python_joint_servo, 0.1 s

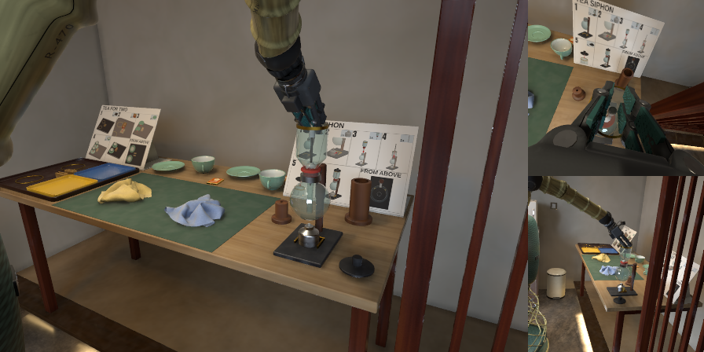R joints 150 23 37 107 99 31 59, 827 -54 338, 68 20 -71, 29 -96 1, 19. Torso joints 519. Base. Camera 207 -612 473, 61 73 -31, 77 -64 -1
arm.servo_j([2.617, 0.397, 0.653, 1.863, 1.731, 0.545, 1.023])
arm.gripper.move(0.019)
torso.move(0.519)
base.move(0.000, 0.000, 0.000)

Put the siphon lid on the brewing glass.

arm.servo_j([2.620, 0.401, 0.661, 1.857, 1.744, 0.555, 1.008])
